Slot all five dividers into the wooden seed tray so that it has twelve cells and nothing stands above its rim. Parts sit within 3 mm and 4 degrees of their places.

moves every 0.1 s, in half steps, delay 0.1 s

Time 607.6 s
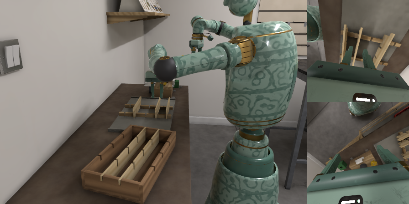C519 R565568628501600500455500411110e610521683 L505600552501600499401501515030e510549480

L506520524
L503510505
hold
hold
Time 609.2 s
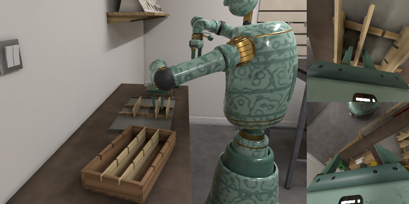C519 R565568628501600500455500411110e610521683 L506618559500600499401500514030e511560487

hold
hold
hold
hold
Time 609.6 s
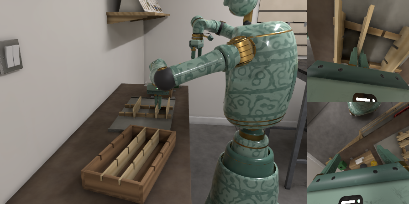C519 R565568628501600500455500411110e610521683 L506618559500600499401500514005e511560487

L502470501
L502436501
L500412494
L498408485500498500500
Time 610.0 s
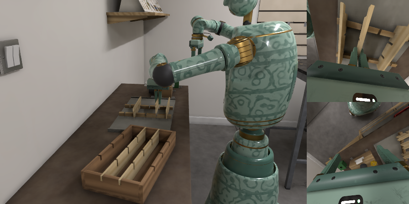C519 R565568628501600500455500411110e610521683 L506609558500600500401500514005e510556487

L494428463500490500500
L487454441498480499500
L482476416498474499500
L478492399501470498500
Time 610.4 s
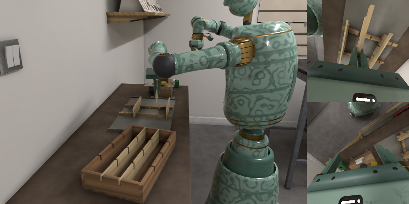C519 R565568628501600500455500411110e610521683 L503596549499600500400499504005e510546479

L478500392501470498500
L478500392498470499500
L477500394498468499500
L477500394498468499500
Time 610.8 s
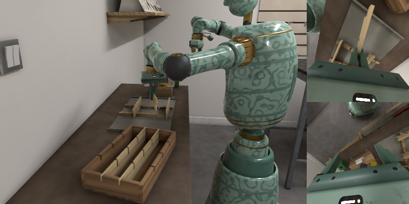C519 R565568628501600500455500411110e610521683 L499596526500600500402500481005e519543459

L477500394500470500500
L478498392500470500500
L478498392498470499500
L476498392498470499500
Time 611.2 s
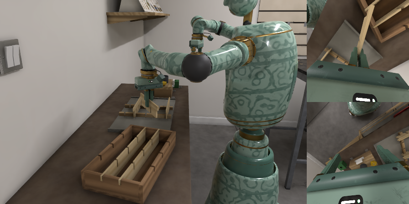C519 R565568628501600500455500411110e610521683 L494596502501600500409501458005e533540444

L477500394498470499500
L477500394499470502500
L477498394499468502500
L477498394498468499500
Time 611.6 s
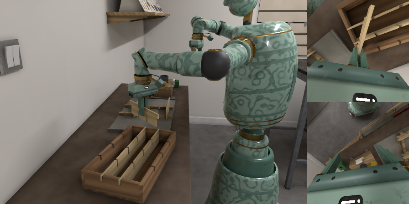C519 R565568628501600500455500411110e610521683 L489596479501600500421501439005e544536435

L477498394498470499500
L477500394499470502500
L479500395499470502500
L479498395498470499500
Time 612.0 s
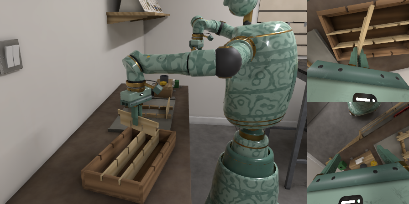C519 R565568628501600500455500411110e610521683 L484596456501600501438501422005e551534432

L477498394498470499500
L476500398498470499500
L480502407498470501500
L485504425499472502500
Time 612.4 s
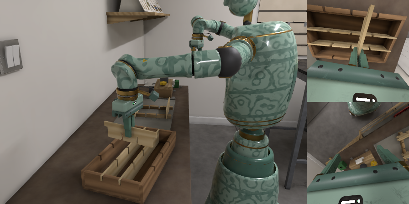C519 R565568628501600500455500411110e610521683 L480596433502600501457501410005e551533432

L489518449499482502500
L492534469
L495530486498500499500
L499516498
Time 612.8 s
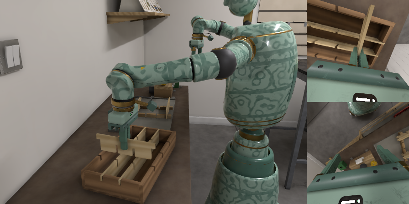C519 R565568628501600500455500411110e610521683 L478601422501600501467501405005e548535433

L500506500
hold
hold
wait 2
L499510502
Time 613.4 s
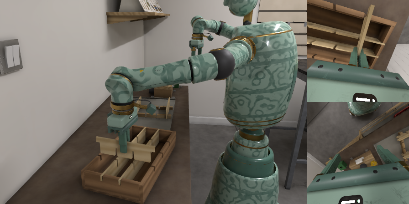C519 R565568628501600500455500411110e610521683 L477602422501600500467501406005e547536434

L499520502499500502500
L499526502
L500528500
L500532500
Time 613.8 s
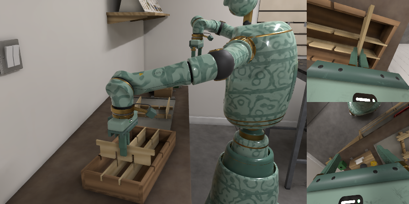C519 R565568628501600500455500411110e610521683 L477606423500600500467500406005e547536434

L500532500
L500526500
L502518501
L501514498
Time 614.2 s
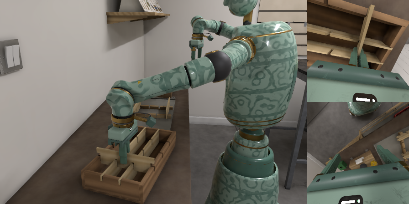C519 R565568628501600500455500411110e610521683 L477613423500600500467500406005e545538435

L501512498
L501508502
L502506507
L503506503
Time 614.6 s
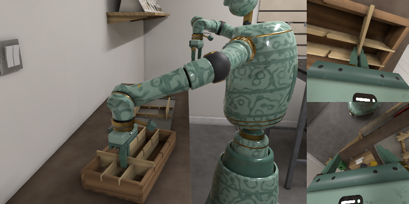C519 R565568628501600500455500411110e610521683 L477615423500600500467500406005e545538435

L501506502
L500510500
L500512500
L500508500
